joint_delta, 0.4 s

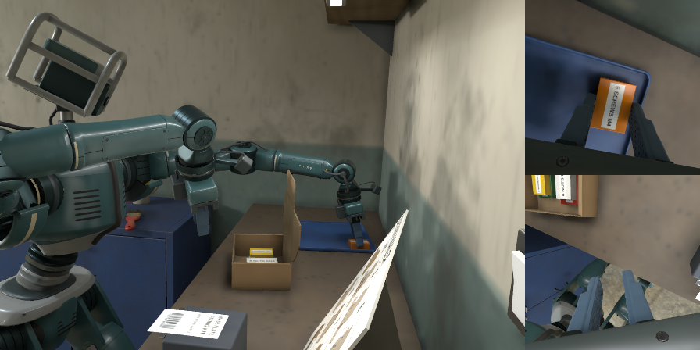R joints 119 41 -99 100 -48 79 -161, 411 -86 1101, -13 41 -90, 60 -69 -40, 24. L joints 96 39 -108 37 -79 71 -164, 646 466 930, 23 7 -97, 33 -94 1, 38. Torso joints 359. Base. Camera 789 -845 1352, -32 93 -18, 95 32 3

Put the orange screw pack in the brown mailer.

R500500500500500499500500 L554514505507493554490490 B500500500
